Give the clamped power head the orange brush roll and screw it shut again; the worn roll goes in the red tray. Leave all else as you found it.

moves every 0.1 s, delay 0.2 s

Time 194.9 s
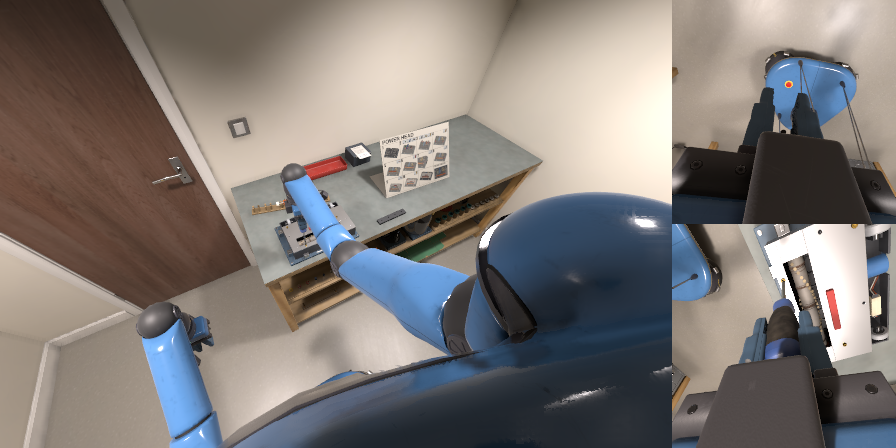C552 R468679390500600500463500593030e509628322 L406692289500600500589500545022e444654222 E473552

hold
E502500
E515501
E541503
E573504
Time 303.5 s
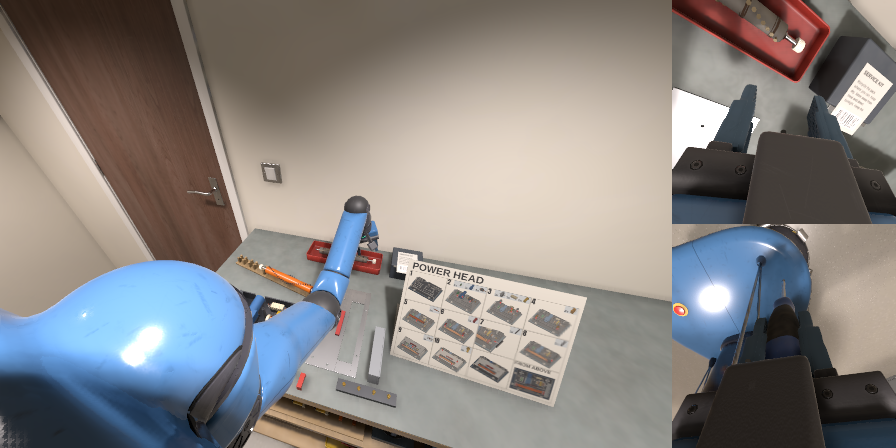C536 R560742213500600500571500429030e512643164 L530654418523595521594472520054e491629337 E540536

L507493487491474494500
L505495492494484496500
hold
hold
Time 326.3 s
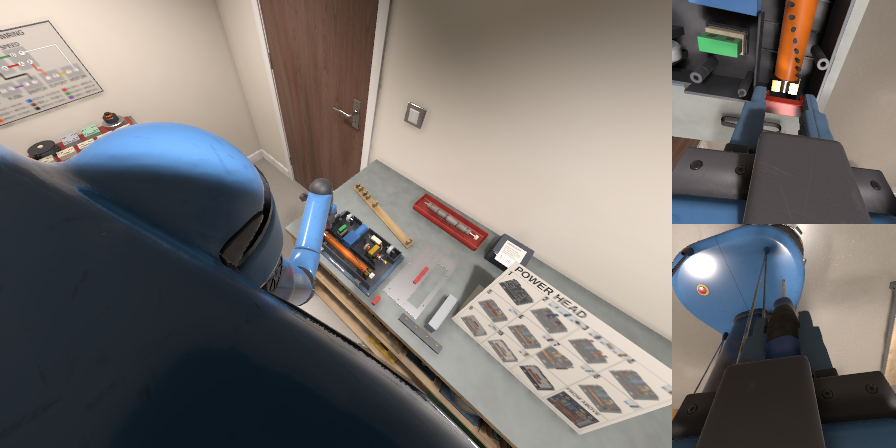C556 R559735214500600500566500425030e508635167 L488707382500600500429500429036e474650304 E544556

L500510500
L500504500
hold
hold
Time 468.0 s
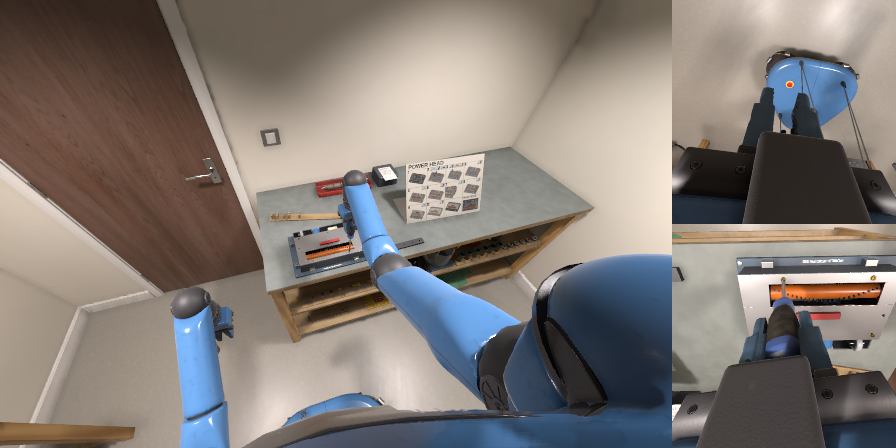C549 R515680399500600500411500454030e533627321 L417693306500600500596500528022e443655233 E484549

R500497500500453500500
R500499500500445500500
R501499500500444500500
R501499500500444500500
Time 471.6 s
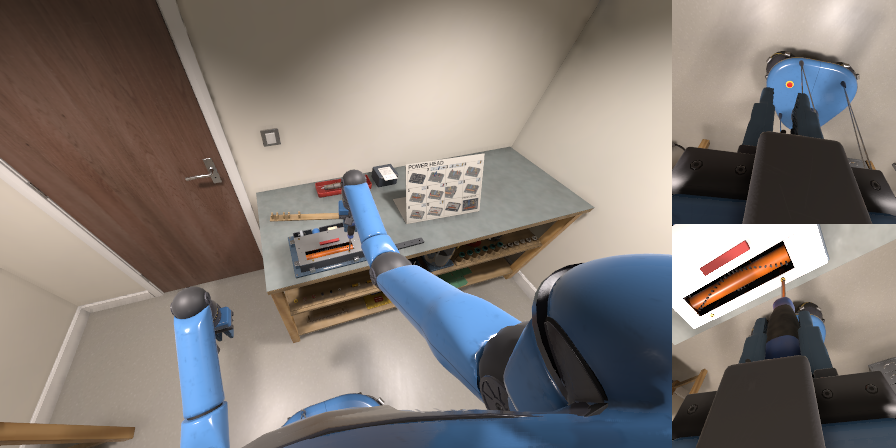C549 R514680399501600500598499480030e533626322 L417693306500600500596500527022e443655234 E484549

R500501500500558501500
R500501499500557500500
R500501499500557500500
R500501499500557500500
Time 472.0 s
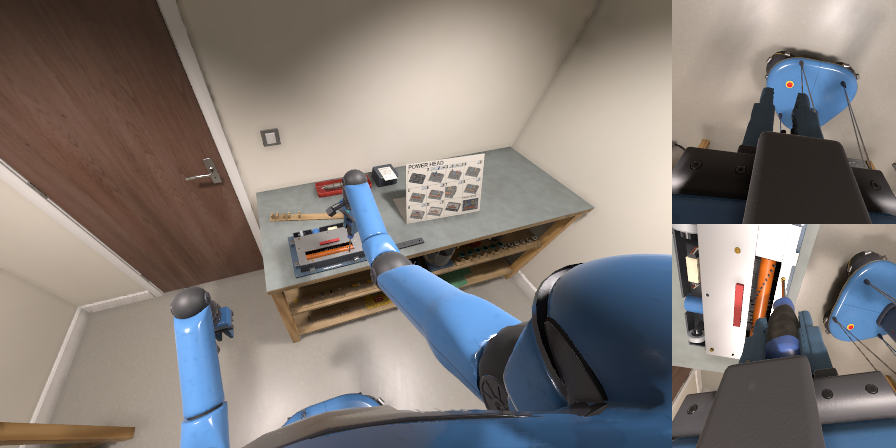C549 R515680399500600499547499412030e533626322 L417693306500600500596500527022e443655233 E484549

R500501499501557500500
R500501499501557501500
R500501500500557501500
R500501500500557501500
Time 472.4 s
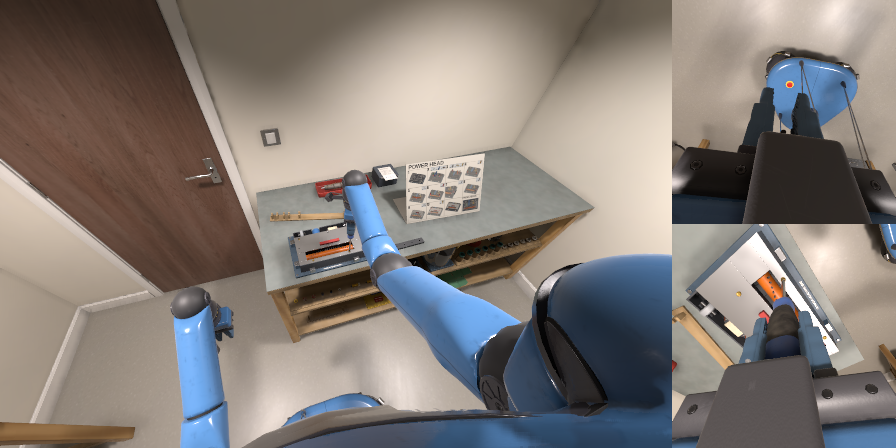C549 R515680399500600500463500407030e533627321 L417693306500600500596500527022e443655234 E484549

R500501500500553500500
R500501500500533500500
R500501500500512500500
hold
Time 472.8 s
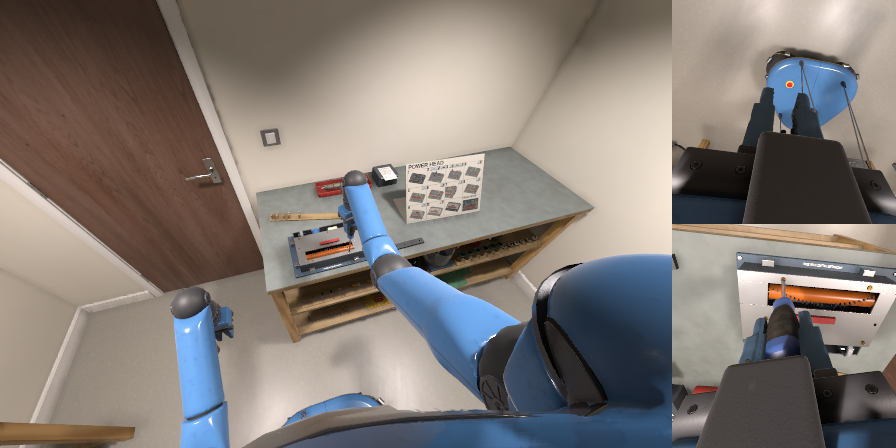C549 R515680399500600500411500454030e533627321 L417693306500600500596500527022e443655233 E484549

hold
R500497500500496500500
R500494500500490500500
R500494500500472500500
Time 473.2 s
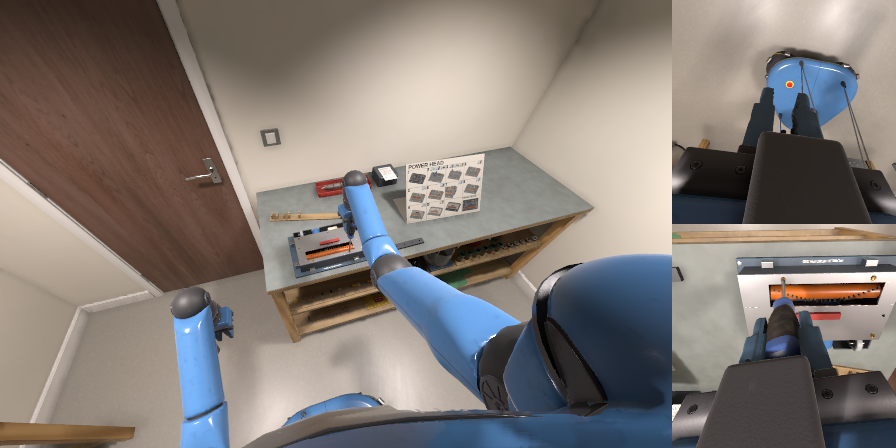C549 R515680399500600500411500454030e533627321 L417693306500600500596500527022e443655233 E484549

R500497500500453500500
R500498500500445500500
R501499500500444500500
R501499501500444500500
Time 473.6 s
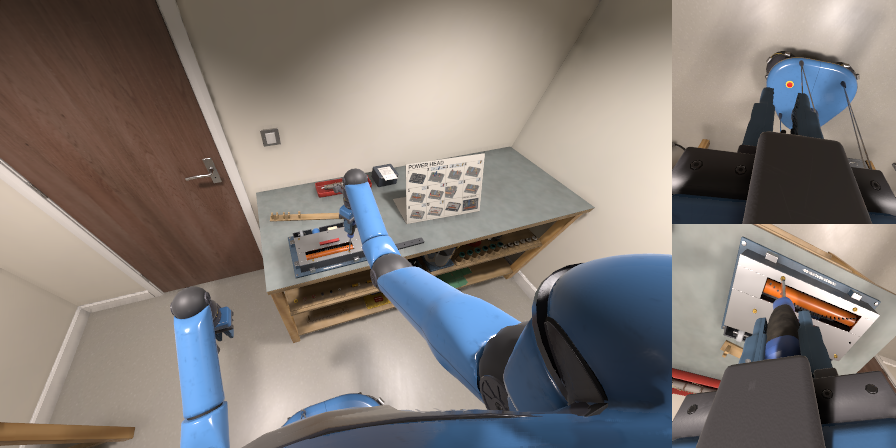C549 R515678399500600500453500412030e533627321 L417693306500600500596500528022e443655233 E484549

R500499501500444500500
R500499500500444500500
R500500499500444499500
R500500500500444499500
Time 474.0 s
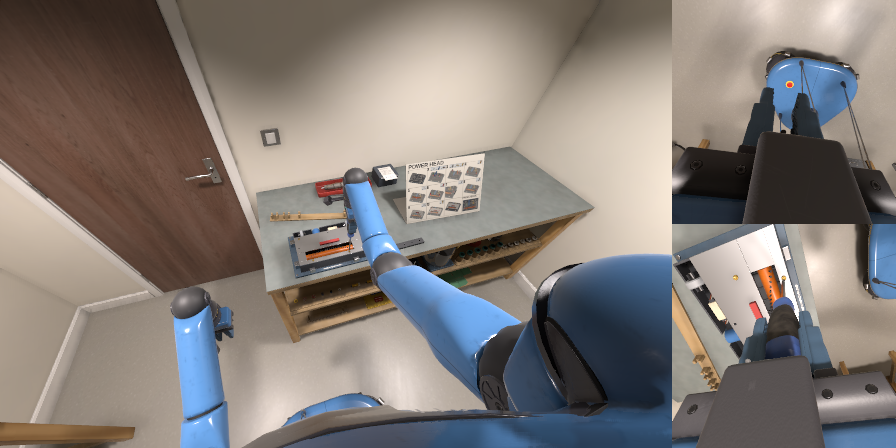C549 R515678399499600500536500407030e533627322 L417693306500600500596500527022e443655233 E484549

R499500500500444500500
R499499500500444500500
R500499500500443500500
R500499500499443499500
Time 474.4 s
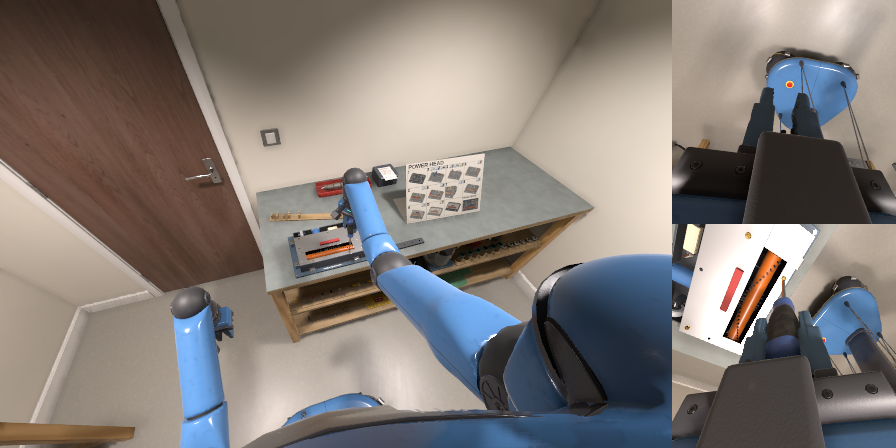C549 R514678399500600500594500466030e533626322 L417693306500600500596500527022e443655233 E484549

R500500499500444499500
R499500499500444500500
R500499499500444500500
R500499500500444500500
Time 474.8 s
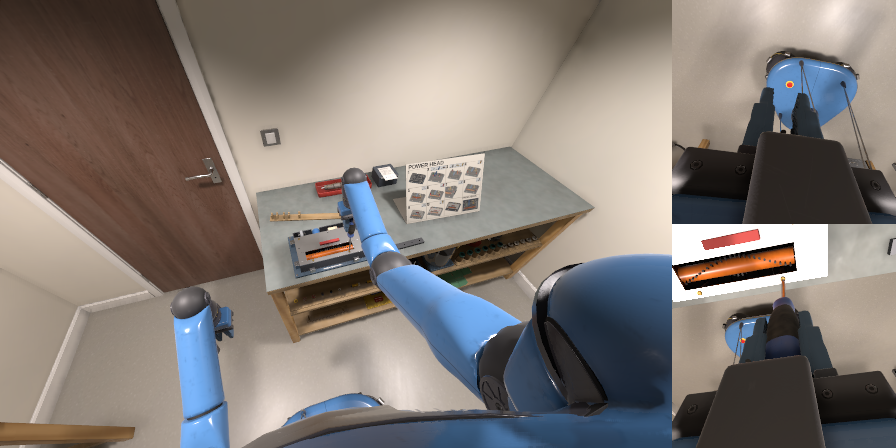C549 R514679399501600500587500550030e533626322 L417693306500600500596500528022e443655233 E484549

R500500499500444500500
R500499499500444499500
R500499499500444499500
R500499500500443500500
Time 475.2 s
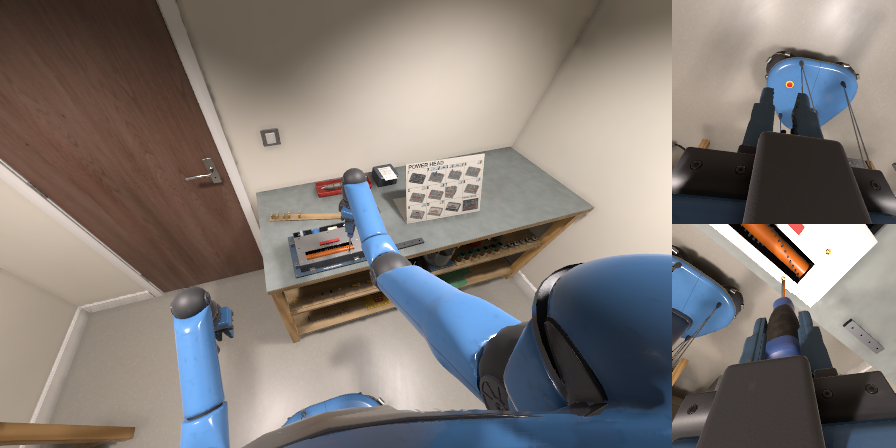C549 R514678399501600500519500598030e533627321 L417693306500600500596500527022e443655233 E484549

R500500500500447500500
R500504499500468500500
R500507499500493500500
R500505500500522500500
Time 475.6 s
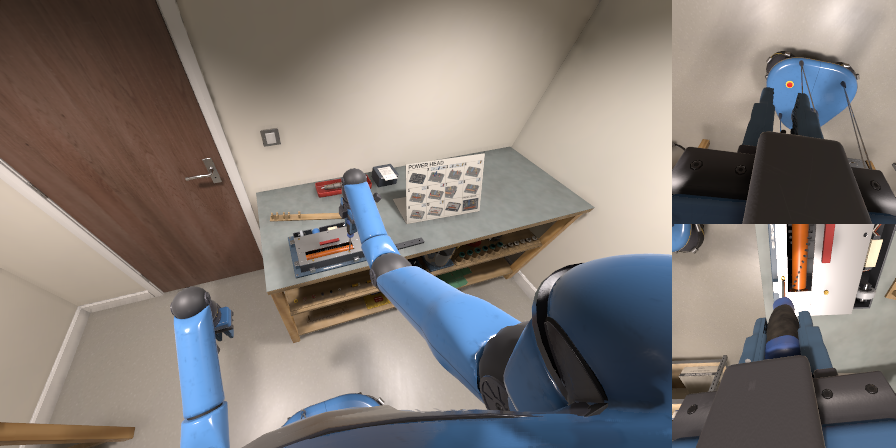C549 R514679399501600500451500587030e533627321 L417693306500600500596500527022e443655233 E484549

R500502501500546500500
R500502500500556500500
R500502500500557500500
R500502500500557500500
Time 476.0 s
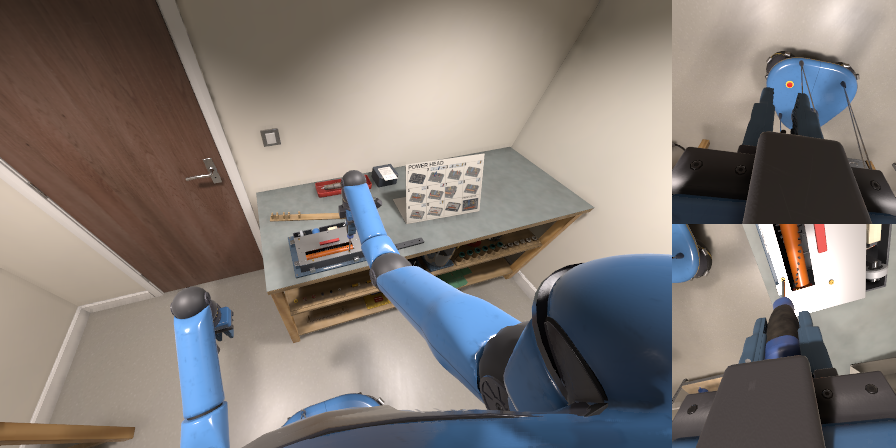C549 R514680399501600500504500600030e533627322 L417693306500600500596500528022e443655234 E484549

R500502500500558501500
R501502500500558501500
R501502500500558501500
R500502500500558500500
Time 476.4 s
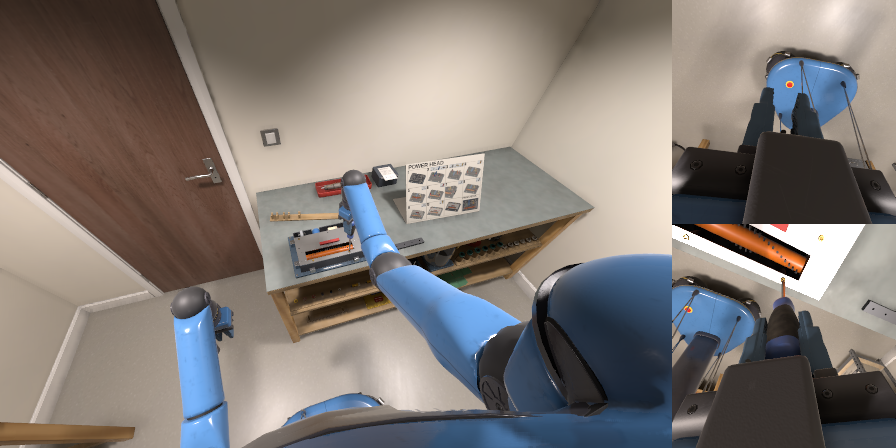C549 R514680399501600500579499562030e533626322 L417693306500600500596500527022e443655234 E484549

R500502500500558500500
R500502500500558501500
R501502500500558501500
R500501499500558501500
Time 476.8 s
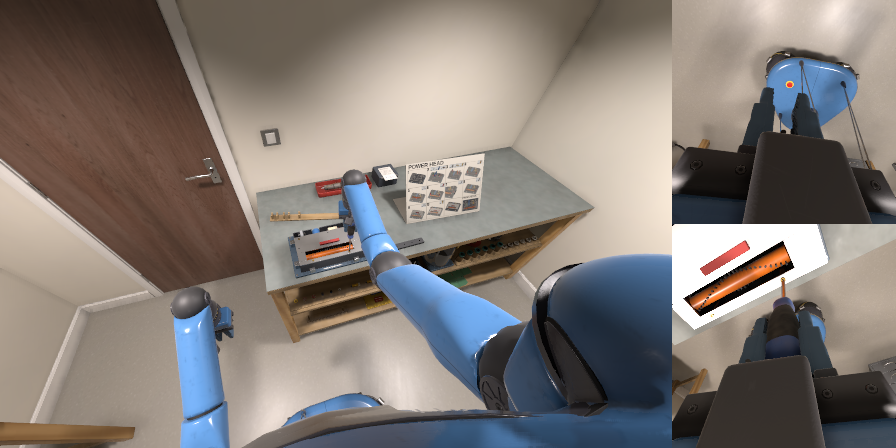C549 R515680400501600499598499479030e533626322 L417693306500600500596500528022e443655234 E484549

R500501499501557500500
R500501499500557500500
R501501500500558501500
R500501499500557501500
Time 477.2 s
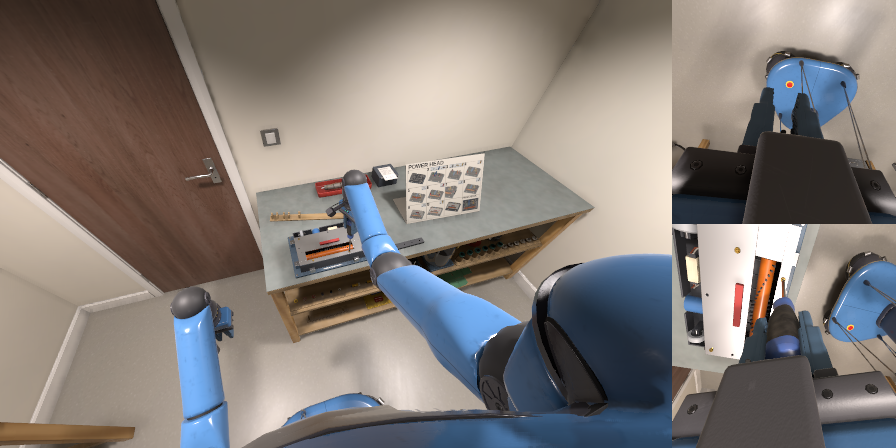C549 R515680399500600500547499412030e533627322 L417693306500600500596500527022e443655233 E484549

R500501499500557500500
R500501499500557500500
R500501500500557500500
R500501500500557500500
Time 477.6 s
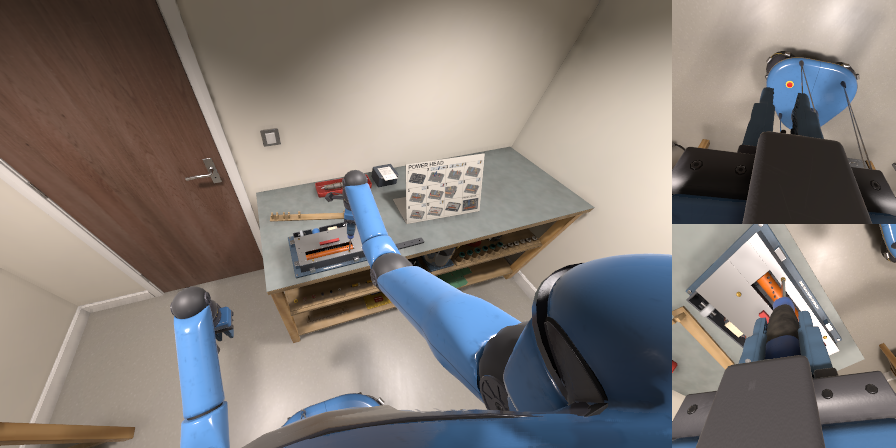C549 R515680399500600500463500407030e533627321 L417693306500600500596500527022e443655233 E484549

R500501500500553500500
R500501499500533500500
hold
R500501500500502500500
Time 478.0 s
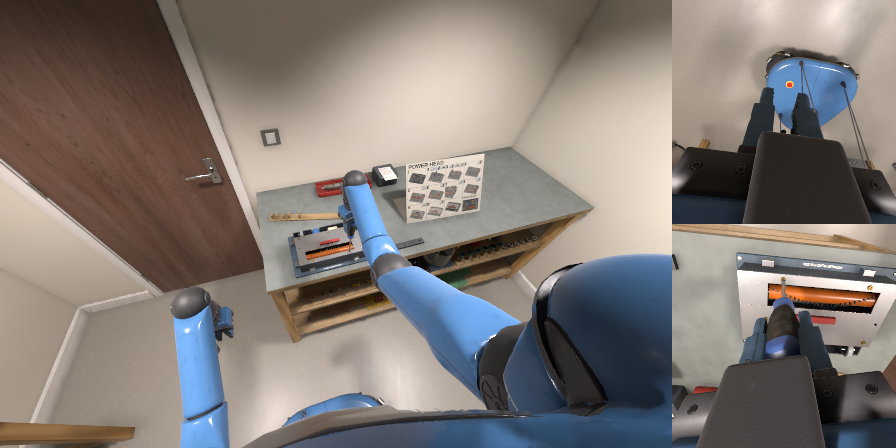C549 R515680399500600500411500454030e533627321 L417693306500600500596500528022e443655233 E484549

R500501500500500500500
hold
R500497500500496500500
R500494500500490500500
